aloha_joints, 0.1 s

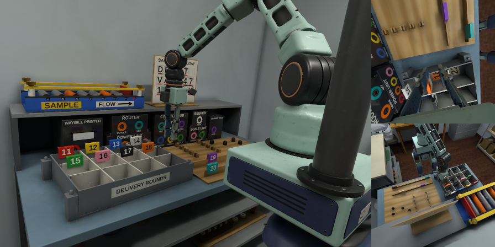R joints 29 43 39 103 -35 48 -65, 526 -1 918, 0 0 -100, -100 -4 0, 30. Torso joints 392. Base. Camera -196 522 1171, 75 -62 -23, -62 -78 9
[0.512, 0.743, 0.683, 1.794, -0.619, 0.830, -1.133, 0.22, 0.392, 0.000, 0.000, 0.000]

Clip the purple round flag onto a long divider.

[0.626, 0.701, 0.679, 1.872, -0.612, 0.787, -1.205, 0.22, 0.392, 0.000, 0.000, 0.000]
